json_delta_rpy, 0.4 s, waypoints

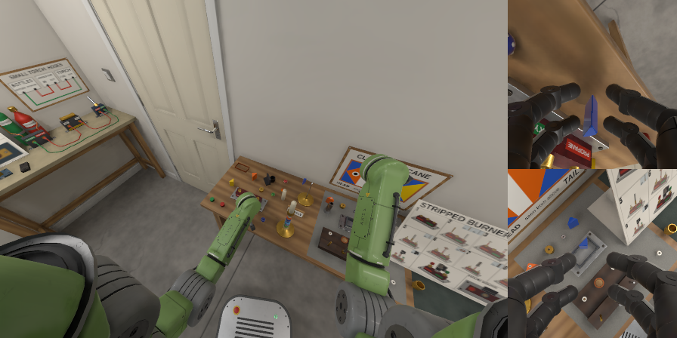R 465 -384 301, 20 -47 -86, -92 -40 1, 28, tips 18 -23 147, 18 22 146, -18 23 146, -18 -23 146. L 504 109 36, 31 16 -94, -50 87 -2, 23, tips 18 20 147, 18 -19 147, -18 -20 147, -18 20 146. Base. Camera 110 9 831, 66 8 -75, 13 -99 0

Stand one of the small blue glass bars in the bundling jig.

{"right": {"position": {"x": 0.3, "y": 0.0, "z": -0.2}, "rotation": {"roll": -0.1, "pitch": 0.0, "yaw": 0.0}, "grip": 0.23, "thumb": {"thumb_x": 0.0, "thumb_y": -0.8, "thumb_z": -0.1}, "index": {"index_x": 0.0, "index_y": 0.2, "index_z": 0.1}, "middle": {"middle_x": 0.0, "middle_y": -0.1, "middle_z": 0.0}, "ring": {"ring_x": 0.0, "ring_y": 0.1, "ring_z": 0.1}}, "left": {"position": {"x": 3.5, "y": 0.4, "z": 11.2}, "rotation": {"roll": -11.0, "pitch": 20.5, "yaw": -2.0}, "grip": 0.18, "thumb": {"thumb_x": 0.0, "thumb_y": -0.2, "thumb_z": 0.0}, "index": {"index_x": 0.0, "index_y": -0.3, "index_z": 0.0}, "middle": {"middle_x": 0.0, "middle_y": 0.1, "middle_z": 0.1}, "ring": {"ring_x": 0.0, "ring_y": -0.2, "ring_z": 0.1}}, "base": {"forward": 0.0, "left": -0.2, "turn_left": 0.0}}
